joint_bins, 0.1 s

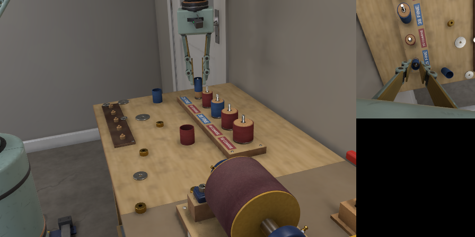R joints 74 35 103 0 43 -54, 245 -725 902, 0 0 -100, 34 94 0, 29. Torso joints 19. Base. Camera -930 -314 1300, 88 -24 -41, -29 -95 -6

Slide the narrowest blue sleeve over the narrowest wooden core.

128 130 129 128 125 128 38 128 128 128 128
